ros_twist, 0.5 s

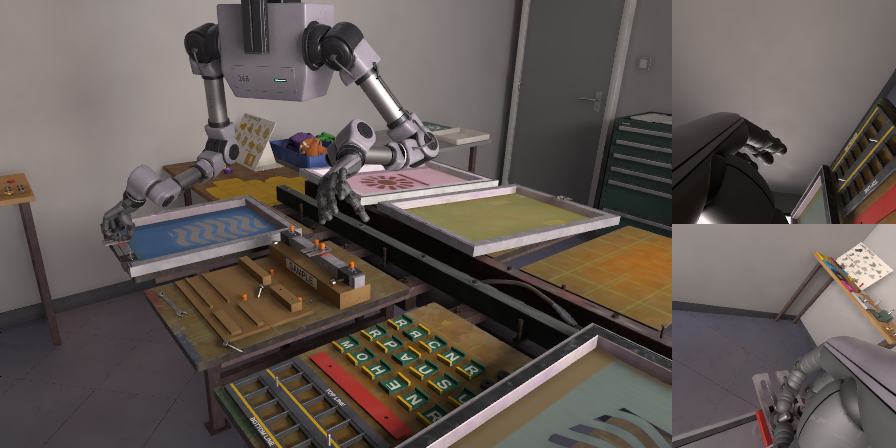R 316 -394 37, 0 1 -100, 18 -98 -1, 1, tips 15 34 108, 22 56 110, 5 44 63, -12 41 57, -27 39 52. L 427 414 282, 42 53 -74, -90 36 -26, 96, tips 15 12 123, 26 -105 124, 5 -106 125, -16 -106 122, -40 -102 103. Base. Camera 1361 842 668, -84 -40 -36, -43 90 0

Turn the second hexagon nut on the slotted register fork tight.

right_twist: {linear: {x: 0.008, y: 0.001, z: 0.000}, angular: {x: 0.01, y: 0.00, z: 2.20}}
right_gripper: {position: 0.004}
right_thumb: {thumb_x: 0.000, thumb_y: -0.003, thumb_z: 0.001}
right_index: {index_x: 0.000, index_y: 0.008, index_z: 0.000}
right_middle: {middle_x: 0.000, middle_y: 0.000, middle_z: 0.003}
right_ring: {ring_x: 0.000, ring_y: -0.001, ring_z: 0.003}
right_little: {little_x: -0.001, little_y: -0.001, little_z: 0.003}
left_twist: {linear: {x: 0.000, y: 0.000, z: 0.000}, angular: {x: 0.00, y: 0.00, z: 0.00}}
left_gripper: {position: 0.096}
left_thumb: {thumb_x: 0.000, thumb_y: 0.000, thumb_z: 0.000}
left_index: {index_x: 0.000, index_y: 0.000, index_z: 0.000}
left_middle: {middle_x: 0.000, middle_y: 0.000, middle_z: 0.000}
left_ring: {ring_x: 0.000, ring_y: 0.000, ring_z: 0.000}
left_little: {little_x: 0.000, little_y: 0.000, little_z: 0.000}
cmd_vel: {linear: {x: 0.000, y: 0.000}, angular: {z: 0.000}}
